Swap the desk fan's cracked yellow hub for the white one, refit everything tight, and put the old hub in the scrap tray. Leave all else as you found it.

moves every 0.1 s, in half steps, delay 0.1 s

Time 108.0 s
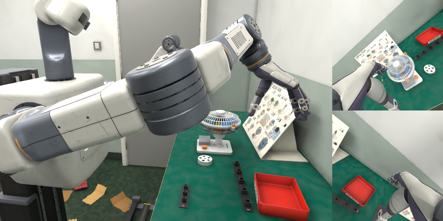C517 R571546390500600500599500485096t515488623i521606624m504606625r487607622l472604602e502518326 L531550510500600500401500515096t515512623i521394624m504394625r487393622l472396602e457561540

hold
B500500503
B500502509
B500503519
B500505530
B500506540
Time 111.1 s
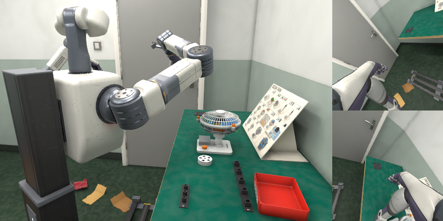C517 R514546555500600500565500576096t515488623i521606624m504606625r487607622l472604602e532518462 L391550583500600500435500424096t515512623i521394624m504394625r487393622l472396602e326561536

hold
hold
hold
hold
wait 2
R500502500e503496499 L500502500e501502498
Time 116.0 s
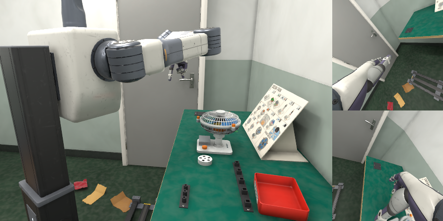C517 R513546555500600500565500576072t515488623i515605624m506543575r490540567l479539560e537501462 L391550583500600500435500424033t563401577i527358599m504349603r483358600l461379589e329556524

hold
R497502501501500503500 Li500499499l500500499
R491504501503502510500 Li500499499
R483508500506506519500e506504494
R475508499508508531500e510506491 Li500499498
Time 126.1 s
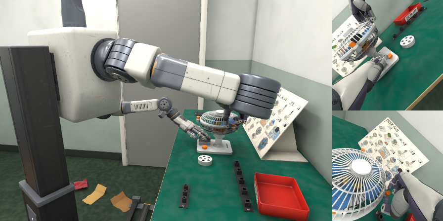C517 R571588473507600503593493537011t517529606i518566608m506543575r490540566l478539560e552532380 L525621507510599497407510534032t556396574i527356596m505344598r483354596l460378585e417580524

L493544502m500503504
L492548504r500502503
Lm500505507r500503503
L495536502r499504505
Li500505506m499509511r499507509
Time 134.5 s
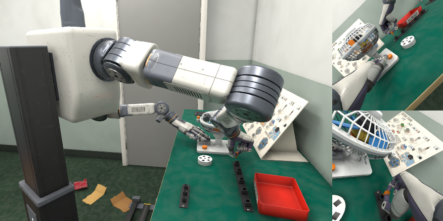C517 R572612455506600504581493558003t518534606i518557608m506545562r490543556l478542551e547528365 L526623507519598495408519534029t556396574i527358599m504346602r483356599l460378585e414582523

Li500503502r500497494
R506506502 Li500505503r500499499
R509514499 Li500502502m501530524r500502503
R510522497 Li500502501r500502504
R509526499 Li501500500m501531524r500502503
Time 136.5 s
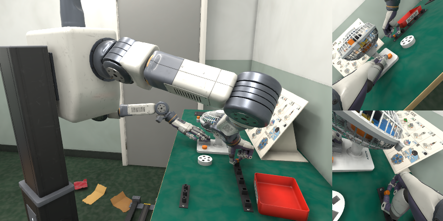C517 R573619455507600504581492558006t518531607i518560608m506545562r490543556l478542551e547532367 L526623507519598495408519534030t556396574i526357597m504346600r482355598l460378585e414582523

R503442503t500497500i499506500m500499503r500499502l501499502
R502412507500498500500m500498507r500497504l500499502 Li500504505
R498396510500496500500m500499508r500498506l501498505 Lr500501500
R494388517499492502500m500499507r500499505l501497504 Lr500501499
R486386527497488501500m500500505r500500504l501499505 Li500505505r500501499
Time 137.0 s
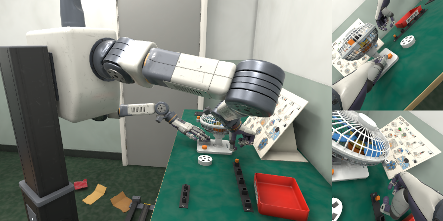C517 R572599456507600504580492560011t518528607i517566608m506543571r490540562l478540556e545523361 L526623507519598495408519534030t556396574i527357597m504346601r482356598l460378585e414582523

R477392539498482499500r500501503l501499504 Li500506506r500501499
R466400552496476499500r500500502l500500502 Li500505505r500500498
R458414563496470499500m500500501r500500502l500500501 Li500504504r500499497
R449424577496464499500l500500501 Lr500498496
R441444585497458497500e529514555 Li500504504r499498495
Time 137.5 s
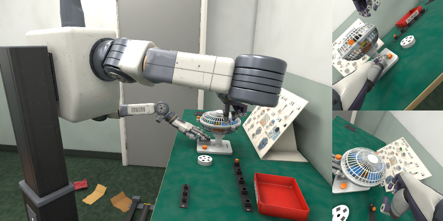C517 R564578465508600503568493573012t518528607i517566608m506543574r490541565l478539559e546521363 L526623507519598495408519534030t556396574i527357597m504346601r482355598l460378585e414582523

R437458592497456497500e532520569 Lr499497494
R431474596497454497500 Lr499497493
R430490598497454497500 Lr500501501
R431508596497452497500 Lr501501502
R434524593499454496500 Lr501501503
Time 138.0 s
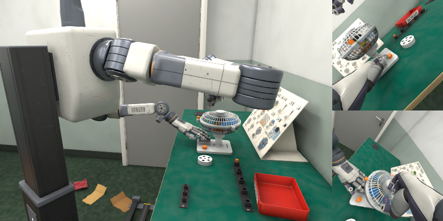C517 R546570489510599504534493594011t518528607i517566608m506543574r490541566l478539560e555528383 L526623507518598495408519534031t556396574i527356596m504345600r482353594l460378585e414582523

R443542579499462497500 Lr501502504
R459556560499472497500 Lr500502503
R481556534501484498500
R495548515e498512510
R505530504e498506499
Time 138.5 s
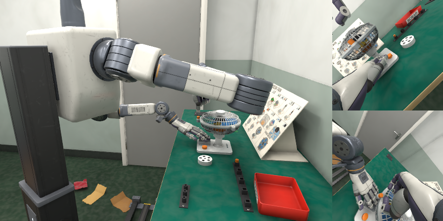C517 R537580501512599505513493599011t518528607i517566608m506543574r490541566l478539560e555535395 L526623507518598495408519534031t556396574i527356596m504345600r482354596l460378585e414582523

Lr500501502
hold
hold
R504502501 Lr500500499
Lr500501500
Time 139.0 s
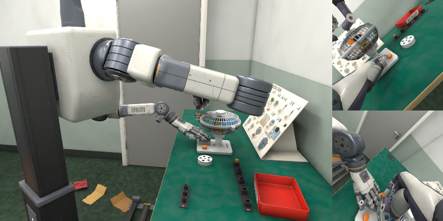C517 R537581501512599506514492599011t518528607i517566608m506543574r490541566l478539560e555535395 L526623507518598495408519534031t556396574i527356597m504345600r482354597l460378585e414582523

hold
Lr500502502
Lr500502503
Li500505505
Lr500502503
hold
Li500505506
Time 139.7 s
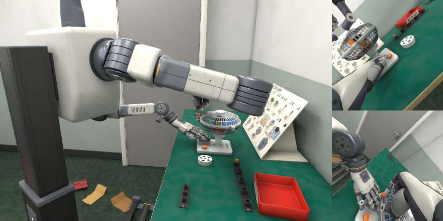C517 R537581500511599506514492599011t518528607i517566608m506543574r490541566l478539560e555535395 L526623507518598495408519534030t556396574i527357597m504345600r482355597l460378585e414582523

Lr500502502
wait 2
R509512505497500501500
R510522508
R510532508
R509534505
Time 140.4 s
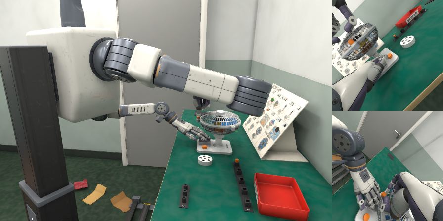C517 R538584501511599505514493599011t518528607i517566608m506543574r490541566l478539560e555536396 L526623507518598495408519534031t556396574i527356597m504345600r482355597l460378585e414582523

R505530504
R506524502
hold
hold
hold
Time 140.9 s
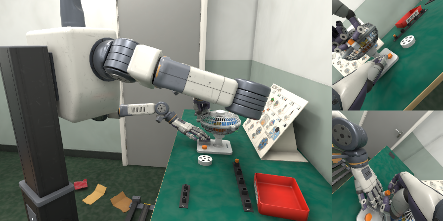C517 R538588501511599505514493599011t518528607i517566608m506543574r490541566l478539560e555538395 L526623507518598495408519534031t556396574i527357597m504345600r482355597l460378585e414582523

Rt500505500i501495500
R503502503
Ri501495500 Li500505505r500502503
Ri500495500
R505504504t499497500i500495500
Ri501495499 Lr501504504
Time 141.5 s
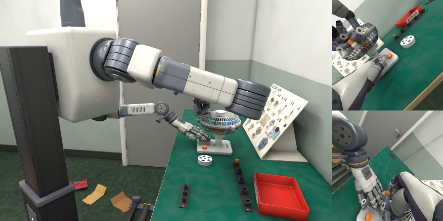C517 R538588501511599505514493599004t518532607i518559608m506543574r490541566l478539560e555538396 L526623507518598495408519534030t556396574i527357597m504345600r482355598l460378585e414582523

Rt500500499i500498499 Lr501505505
Rt501504498i501497498m500500498r500500498l501501498 Lr500504503
R504508501t501505498i501497498m500500497r500500497l501500497 Lr500502501
R504512501t501505498i501495498m500500497l501500497
R504516501m500500497r500500497l501500497 Lr500503503
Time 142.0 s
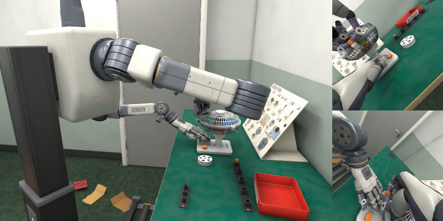C517 R538588501511599505514493599003t518533606i519558608m506543571r490541563l479539557e555538396 L526623507518598495408519534030t556396574i527357597m504345600r482355597l460378585e414582523

R504518501m500500497r500500497
R506518502t500504498m500500497l500500498
R506518502m500500497r500500497l500500498
Lr501503504
Rm500500497r500501497l500501498
hold
Rt500507496i501491496m500501498l500501499 Lr500502503
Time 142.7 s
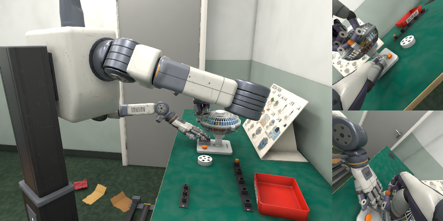C517 R538589501511599506514493599002t518533606i519558607m506543565r490541558l479540553e554539395 L526623506518598495408519534030t556396574i527357597m504345600r482355598l460378585e415582523

Rt501513494i502486493r500501499l500501499
Rt502514492i503485492m500501499
Rm500501499r500501499l500501499 Lr501501501
Ri501486493r500501499 Lm502530524
R504516501t502514492 Li501504505
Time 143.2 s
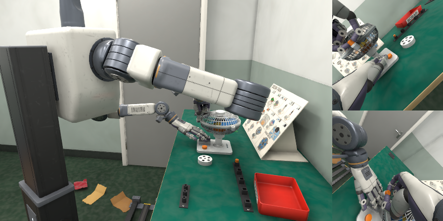C517 R538589501511599506513493599003t517533606i519558607m506545563r490542557l478542551e554539395 L526623507518598495408519534031t556396574i527357597m504345600r482355597l460378585e414582523

R506514502 Lr500502502
R506512502
R506510502
R506508502 Li500504504
R506504502
R506500502
R506498502 Li500505505
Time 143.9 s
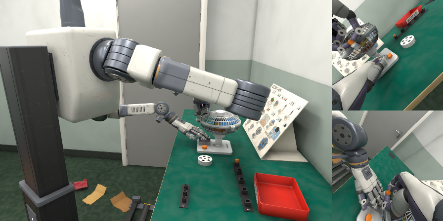C517 R538589501511599505513493599003t517533606i518557607m506545563r490543556l478542551e555538396 L526623507518598495408519534031t556396574i527356596m505345600r483355597l460378585e414582523

R506494502
R506492502 Lm501531524r500503503
R505490504
R505488504 Li499505506m500530524
R503484503
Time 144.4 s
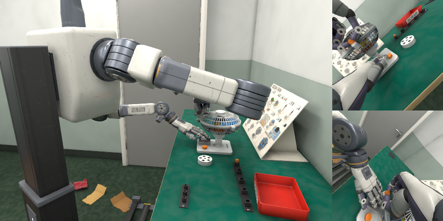C517 R538588501511599505514494599002t518533607i518557608m506545563r490543556l478542551e555538395 L526623507518598495408519534030t556396574i527357597m505345600r483355597l460378585e414582523

R503484503t501517490i503484490 Li499504505
R503484503
R503490503
Lr500502503
Li500504504
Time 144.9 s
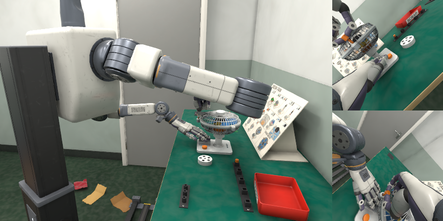C517 R538584501511599506514493599001t517534606i520557609m506545563r490543556l478542551e555537396 L526623507518598495408519534031t556396574i526356597m504345600r482355597l460378585e414582523

R504506501
hold
Lr500502502
Li500504505r500501501
R503506503
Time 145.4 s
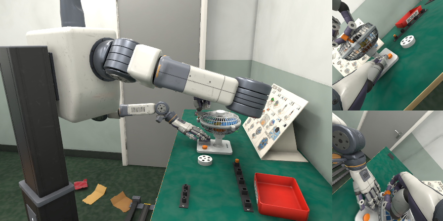C517 R538584501511599505514493599001t517534606i520557609m506545563r490543556l478542551e555537396 L526623507518598495408519534031t556396574i527357597m504345600r482355598l460378585e414582523

Lr500502502
hold
Rt503515492
Li500505505
hold
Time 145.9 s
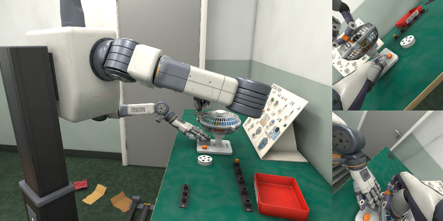C517 R538585501511599505514493599001t517534606i520557609m506545563r490543556l478542551e555537396 L526623507518598495408519534031t556396574i527356597m504345600r482355597l460378585e414582523

R505500504 Li500504504
R505484504t502513494i501486492m500500499
R506464500t502511495i501488493
R513444488500490500500t502510496
R521438471499478502500i499489493
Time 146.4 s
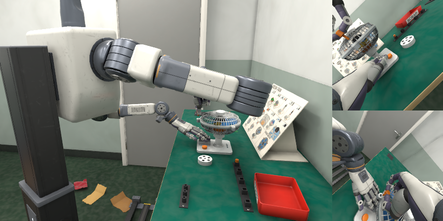C517 R538580501511599505513493599001t517534606i523556609m506545562r490543556l478542551e555536396 L526623507518598495408519534031t556396574i527356597m504345600r482355597l460378585e414582523

R535452445499458502500t503509496 Lr500502503
R545474423499442502500t503508497i496491494
R554496411499432502500t503507497r499501499
R556508410499430502500 Lr500504503
R557518408499428502500t503509496 Lr500504504
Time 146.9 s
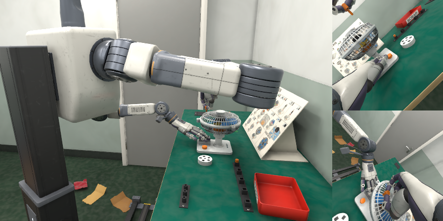C517 R547572483508599509469494595002t519533607i520557609m506545562r490543556l478542551e553525376 L526623507518598495408519534031t556396574i527356597m504345600r482355598l460378585e414582523

R558526404499424502500 Lr500503502
R560534400501420503500t501509496 Lr500502502
R560546400501420503500 Li500505505
R558558400501422503500e501504503 Lr500503504
R553570408499428502500 Lm501530524
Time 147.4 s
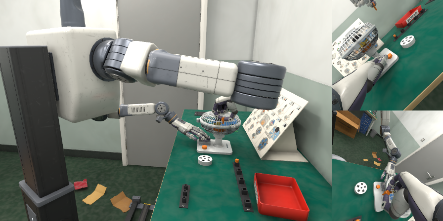C517 R558578462501599513424493564002t519533607i519556609m506545562r489543556l478542551e550524369 L526623507518598495408519534031t556396574i527357597m504345600r482355597l460378585e414582523

R550582416498432499500 Lr500503503
R543596428498440499500
R537606439497450501500
R527608456497464501500
R518600473498478499500 Lr501503504
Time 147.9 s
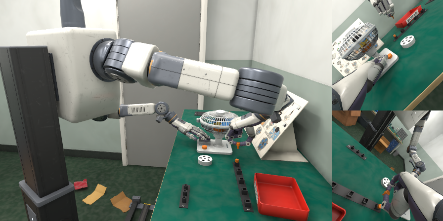C517 R568598444495599512403492522002t519533607i519556609m506545562r489543556l478542551e551528374 L526623507518598495408519534030t556396574i527357597m504345600r482355597l460378585e414582523

R511582487498488499500
R506558494
R504532501498498499500 Lr500503503
hold
hold
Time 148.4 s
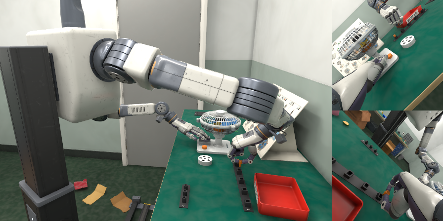C517 R569612441494599511401493514002t519533607i519556609m506545562r489543556l478542551e552535379 L526623507518598495408519534030t556396574i527357597m504345600r483355598l460378585e414582523

Li500505506
R506502502
hold
Li500505505r500502503
hold
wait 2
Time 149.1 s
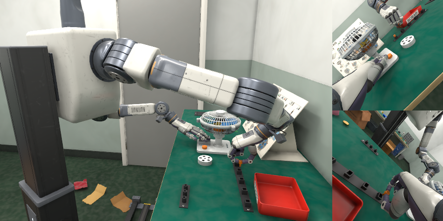C517 R569612441494599511401493514002t519533607i519556609m506545562r489543556l478542551e552535379 L526623507518598495408519534030t556396574i527357597m504345600r482355598l460378585e414582523

Lr500503503
hold
Li500504505
Lr500502502
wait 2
R502510505502500501500
R502518507504500501500t499509496
R502524507
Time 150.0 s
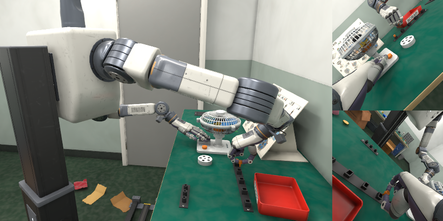C517 R569613441494599512401493514002t519533607i519556609m506545562r489543556l478542551e552535379 L526623507518598495408519534031t556396574i527356597m504345600r482355597l460378585e414582523

R503526503
R504526501
R504526501
R505522504 Li500504504
R503518503
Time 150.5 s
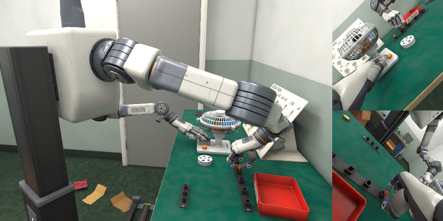C517 R569618442494599513401492514002t518533607i519557609m506545562r489543556l478542551e551538380 L526623507518598495408519534031t556396574i527356597m504345600r482355597l460378585e414582523

R503512503
Lr500503503
hold
R504504501499500502500
hold
hold
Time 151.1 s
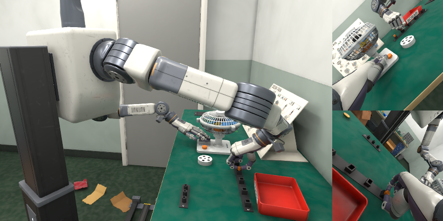C517 R569619442494599513401492514002t518533607i519557609m506545562r489543556l478542551e551539381 L526623507518598495408519534031t556396574i527356597m504345600r482355597l460378585e414582523

hold
R503502503t501504498i501495497
Rt501500500i500499500
Rt500498500i500502500
R506496502i500501500 Li500505505
R506472502t499497500i500502499
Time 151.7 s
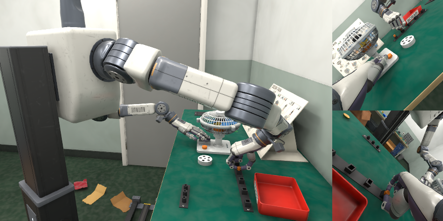C517 R569619442494599513401492514004t518533607i519558609m506545562r489543556l478542551e551539381 L526623507518598495408519534031t556396574i527356597m504345600r482355597l460378585e414582523

R505442504500502500500t499496500i499505499m500500501r500500501
R505410510500510500500t499494500i498508499m500499505r500500503l500500503e501454468
R503392520500524500500t500498500i499506500m500499506r500498505l501498505e500446464
R508386537500550500500i499502500m500500506r500497507l500499503
R508392554499574502500m500500506r500498505l501498504
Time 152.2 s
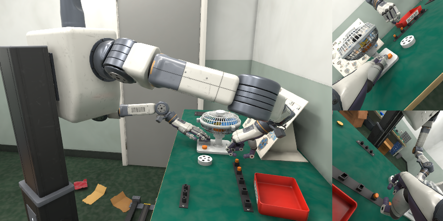C517 R569604443495599513402492520013t517526607i518566608m506544566r490543559l478541554e551532376 L526623507518598495408519534030t556396574i527357597m504345600r482355597l460378585e414582523

R508402571499596502500m500500505r500500502l501499504
R509416580499608502500m500499504r500500502l501499503 Li499505505
R510436578500606500500r500500502
R509450574500600500500l500500501 Li499505506
R510464567500590500500 Li500504505r500502504
